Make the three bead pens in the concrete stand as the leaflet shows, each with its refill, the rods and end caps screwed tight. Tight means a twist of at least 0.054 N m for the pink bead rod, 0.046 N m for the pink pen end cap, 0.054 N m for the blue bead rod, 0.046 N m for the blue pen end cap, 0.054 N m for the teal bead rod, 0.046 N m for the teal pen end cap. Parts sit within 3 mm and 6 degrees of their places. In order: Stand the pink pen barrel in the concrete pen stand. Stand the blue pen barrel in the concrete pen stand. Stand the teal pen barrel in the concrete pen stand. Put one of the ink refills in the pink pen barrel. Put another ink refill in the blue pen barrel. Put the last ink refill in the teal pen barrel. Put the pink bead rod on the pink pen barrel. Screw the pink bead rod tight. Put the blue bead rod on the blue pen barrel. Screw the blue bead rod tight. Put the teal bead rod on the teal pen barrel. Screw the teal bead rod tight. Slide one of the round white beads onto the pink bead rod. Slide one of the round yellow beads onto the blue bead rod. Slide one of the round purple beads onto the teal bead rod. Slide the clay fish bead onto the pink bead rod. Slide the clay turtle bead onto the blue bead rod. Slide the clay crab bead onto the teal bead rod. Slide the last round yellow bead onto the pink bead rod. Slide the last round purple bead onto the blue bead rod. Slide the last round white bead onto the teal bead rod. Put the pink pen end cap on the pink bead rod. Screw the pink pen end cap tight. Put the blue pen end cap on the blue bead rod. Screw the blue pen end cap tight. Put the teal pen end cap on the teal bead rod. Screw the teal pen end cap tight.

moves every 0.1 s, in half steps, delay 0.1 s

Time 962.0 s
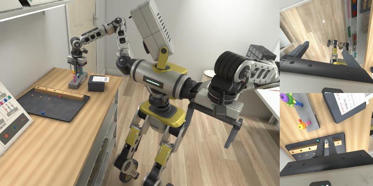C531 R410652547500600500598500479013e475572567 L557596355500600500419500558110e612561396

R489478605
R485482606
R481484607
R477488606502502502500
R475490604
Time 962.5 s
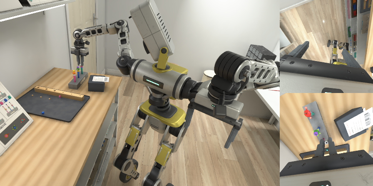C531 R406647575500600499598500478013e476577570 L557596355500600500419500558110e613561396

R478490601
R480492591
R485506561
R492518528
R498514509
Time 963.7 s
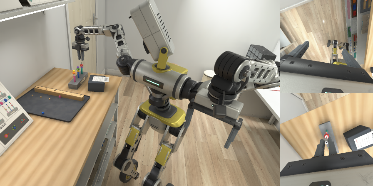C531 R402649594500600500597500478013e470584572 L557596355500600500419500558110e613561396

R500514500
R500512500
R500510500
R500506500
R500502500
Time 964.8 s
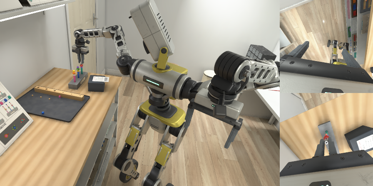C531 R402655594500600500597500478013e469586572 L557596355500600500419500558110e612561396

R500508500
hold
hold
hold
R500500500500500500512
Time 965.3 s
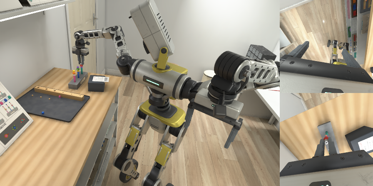C531 R402657594500600500597500478013e469586573 L557596355500600500419500558110e612561396

hold
hold
hold
R500488500
R500470500
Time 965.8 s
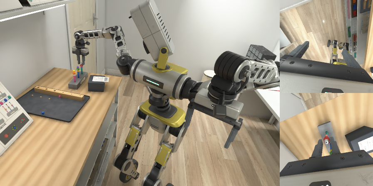C531 R402655594500600500597500478025e469586572 L557596355500600500419500558110e613561396

R496454493
R490444482
R478456460e494486491
R466484432
R455510412
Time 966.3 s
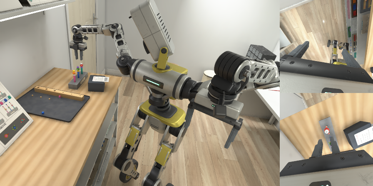C531 R397645586500600500597500478025e467582570 L557596355500600500419500558110e612561396

R451518404
R455522404500498500500
R462526404
R468532405
R474536405
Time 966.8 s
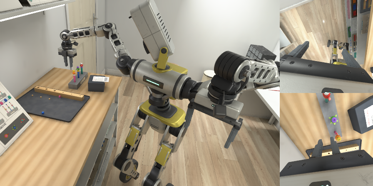C531 R386652560500600501598500478025e457581565 L557596355500600500419500558110e612561396

R482542406
R489548406498498500500
R495552407
R499554408
R504554409
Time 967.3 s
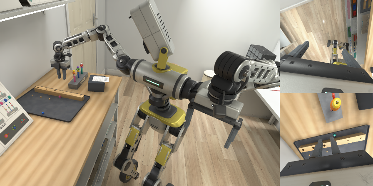C531 R384665535500600500598500479025e447585560 L557596355500600500419500558110e612561396

R503552413
R501544426
R500532447
R501518469
R501508487
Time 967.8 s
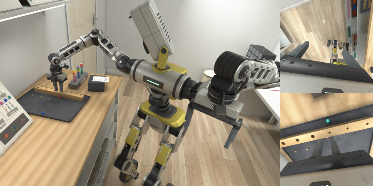C531 R384675518500600500598500479025e439591556 L557596355500600500419500558110e612561396

R500502498500498500500
hold
hold
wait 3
R500514498
R499528496500498500500
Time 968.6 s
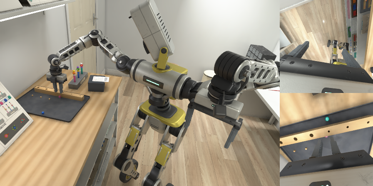C531 R384675518500600500598500480025e438592556 L557596355500600500419500558110e612561396

R501538496
R502538498
R500532500
R498524500
hold
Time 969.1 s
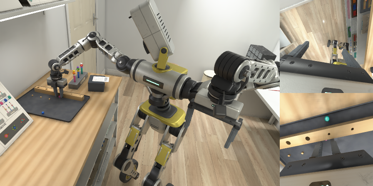C531 R384684517500600500598500481025e436595554 L557596355500600500419500558110e612561396

R500504500
hold
hold
R500500500500500500483
hold
hold
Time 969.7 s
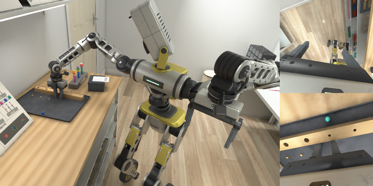C531 R384685517500600500598500481011e435595554 L557596355500600500419500558110e612561396

hold
R500488500
R500470500e510494510
R501450504500496500500
R505438511500490500500
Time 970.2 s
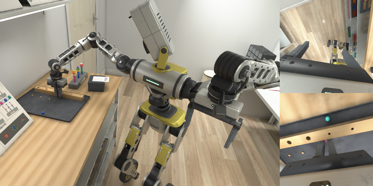C531 R384680517500600500598500482012e437594556 L557596355500600500419500558110e613561396

R509442523500482500500
R513454532500472500500
R515466538500464500500
R514472542500462498500
R514472542500462498500
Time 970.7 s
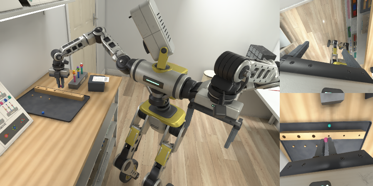C531 R387668526500600500600500508012e445586560 L557596355500600500419500558110e613561396

R516472542500462500500
R515470540500462500500
R515470540502462500500
R514472542502462500500
R514472542500462500500
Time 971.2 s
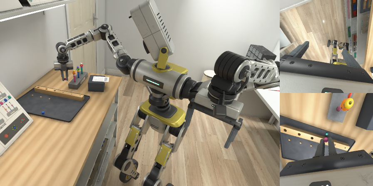C531 R392659538500600500589500545012e454582564 L557596355500600500419500558110e613561396

R514470542500462500500
R516470542500462500500
R516472542500462498500
R516472542500462498500
R514472542500462500500
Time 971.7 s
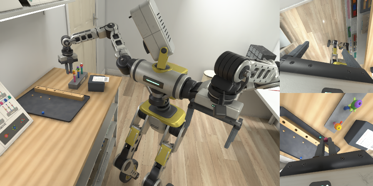C531 R396651549500600500568500573012e463581568 L557596355500600500419500558110e613561396

R514472542502462500500
R513472540502462500500
R515474538500464500500e525510513
R511486530500472500500
R506504517500484500500
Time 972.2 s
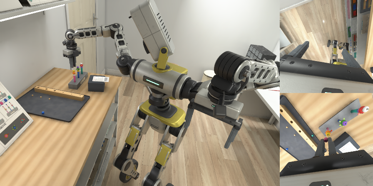C531 R399646558500600500544500590012e469583571 L557596355500600500419500558110e612561396

R501514506
R500510500500498500500
hold
hold
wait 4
R500510500
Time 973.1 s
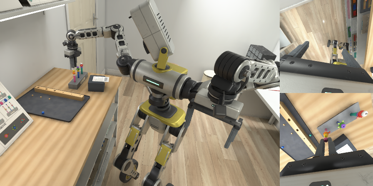C531 R399648559500600500542500591012e470583572 L557596355500600500419500558110e612561396

R502520500
R502522500
R500516500
R500512498
R500510498
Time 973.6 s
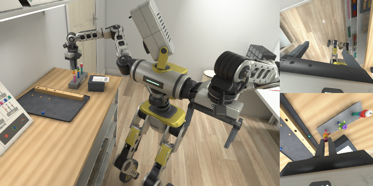C531 R399652559500600500542500591012e469584572 L557596355500600500419500558110e612561396

R500506500
hold
hold
hold
hold
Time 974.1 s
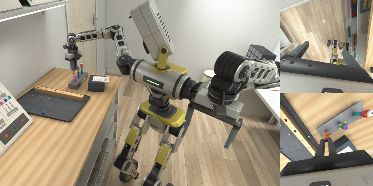C531 R399653559500600500542500591012e469585572 L557596355500600500419500558110e612561396

R500500500500500500510
hold
hold
hold
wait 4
R498500500500496500500
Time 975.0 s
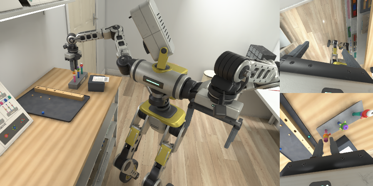C531 R399653559500600500542500591022e469585572 L557596355500600500419500558110e612561396

R493500504500482500500
R489502505500464500500
R493502504500438500500
R498502500500428500500
R500500500500452500500
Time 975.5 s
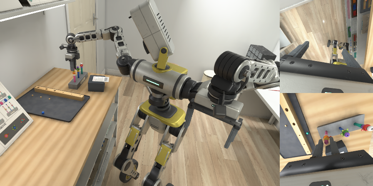C531 R398653559500600500503500600022e468587573 L557596355500600500419500558110e612561396

hold
hold
R500500500502500500487
hold
hold
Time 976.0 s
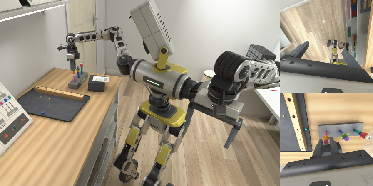C531 R398653559500600500495500600012e468587573 L557596355500600500419500558110e612561396

hold
hold
R500502500500510500497
R500506500500526500497
R500508502500556500506
R500508502498586500500
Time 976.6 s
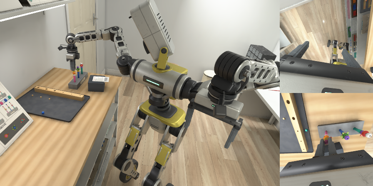C531 R398653559500600501508500600012e467586572 L557596355500600500419500558110e612561396

R500508500498606500500
R500508500500612500500e496484493
R500508500500612500500
R500508500500612500500
R502508500500612498500
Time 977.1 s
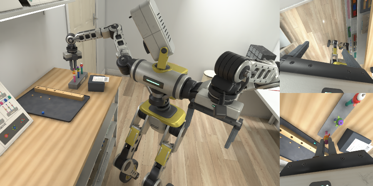C531 R398653560500600500591500541012e467581570 L557596355500600500419500558110e613561396

R500508498500612500500
R500508500500612500500
R500508500498612500500
R500508500498612500500
R500508500500612500500
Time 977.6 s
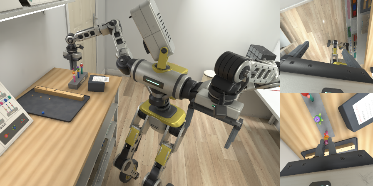C531 R398653559500600500588500453012e465573565 L557596355500600500419500558110e613561396

R500508500500612500500
R500506498500612500500
R500506500500614500500
R500506500500614500500e486478473
R500506500500612500500
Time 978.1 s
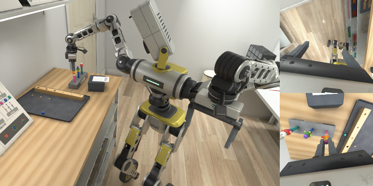C531 R398653559500600500495500400012e462566557 L557596355500600500419500558110e613561396

R500506498498612500500
R500506500498612500500
R500506500500612500500
R500506500500612500500
R500506500500612500500
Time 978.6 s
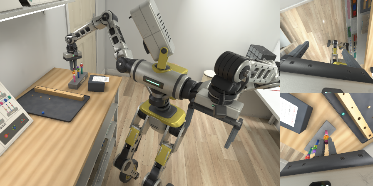C531 R397653559499600500412500452012e457559547 L557596355500600500419500558110e612561396

R502506500500612500500
R500506500500612500500
R500506498498612500500
R500506498498614500500
R500506500498614500500
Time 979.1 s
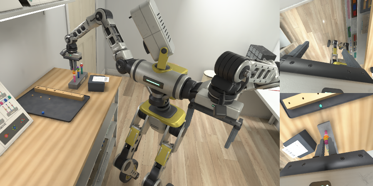C531 R398654559500600500413499550012e450556535 L557596355500600500419500558110e612561396

R500506500500612500500
R500506500500584500500
R500506500500540500500
hold
hold
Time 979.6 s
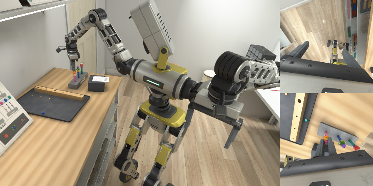C531 R398654559500600501455499589012e446555528 L557596355500600500419500558110e612561396

R500504498498498500510
R500502498498484500500
R500498500500464500500
R500494500500432500500e520498532
R500496500500406500500
